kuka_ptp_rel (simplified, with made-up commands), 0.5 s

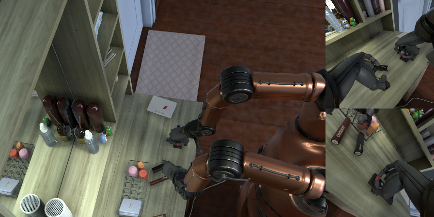R joints -21 76 -24 103 10 -29 4, 518 -82 14, 1 0 -100, 100 0 1, 7, tips 14 24 90, 15 52 91, 5 37 57, -8 34 51. L joints -9 67 -21 103 -58 -39 57, 504 35 70, -14 -49 -86, -96 27 0, 19, tips 13 -17 90, 14 -62 91, 5 -36 62, -9 -34 56. Torso joints 171. Camera 382 684 1693, 12 -48 -87, -98 -18 -3

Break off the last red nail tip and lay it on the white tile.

R: PTP_REL {A1 -0.40, A2 -1.04, A3 -0.12, A4 0.88, A5 0.01, A6 0.20, A7 -0.10}
R: GRIP(0.0)
L: PTP_REL {A1 -0.03, A2 -0.06, A3 -0.02, A4 0.12, A5 0.09, A6 -0.06, A7 -0.11}
